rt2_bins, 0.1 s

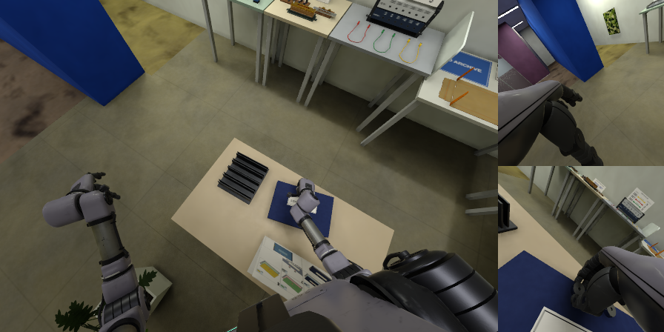R 319 -367 828, 1 1 -100, 73 -68 0, 17, tips 15 30 124, 22 62 125, 5 60 125, -12 43 55, -28 40 51. L 576 431 1112, 14 -6 -99, -92 -39 -11, 96, tips 15 12 123, 26 -105 124, 5 -106 125, -16 -106 122, -40 -102 103. Base. Camera 212 -21 1766, 34 -14 -93, -37 -93 0

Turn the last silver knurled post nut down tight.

0 128 128 128 128 128 89 249 128 128 128 128 128 128 128 128 128 128 128 128 128 128 128 128 128 128 128 128 128 0 128 128 128 128 128 128 128 128 128 128 128 128 128 128 128 128 128 128
